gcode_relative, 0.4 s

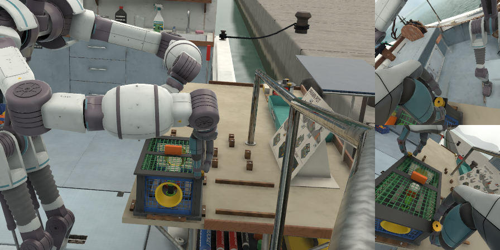R 753 -314 1050, 0 0 -100, 1 100 0, 28, tips 21 34 154, 29 82 154, 6 82 154. L 516 -54 1050, 0 0 -100, 68 73 0, 28, tips 22 -34 153, 30 -83 155, 6 -82 154. Base. Camera 1020 -1632 1659, -22 92 -33, 97 25 6

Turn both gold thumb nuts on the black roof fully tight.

T1 G91 G1 X0.5 Y-0.5 Z0.9 A0.4 B-0.1 C33.6 S27.8
T1 M100 (index) 1.0 0.7 0.1
T1 M100 (middle) 0.0 1.2 0.5
T2 G91 G1 X0.6 Y0.3 Z-0.1 A0.0 B0.1 C11.5 S28.4
